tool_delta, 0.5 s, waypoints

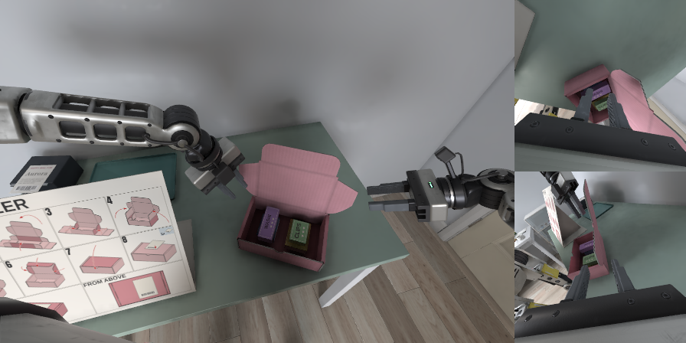R 266 440 290, -89 43 18, 28 17 94, 40. L -49 443 319, 39 92 5, 72 -34 61, 27. Base. Head 12 50. Camera 590, 0 77 64, 100 0 0

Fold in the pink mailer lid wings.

R500500500500500500500 L556510485514455432494 B500500500 E500500
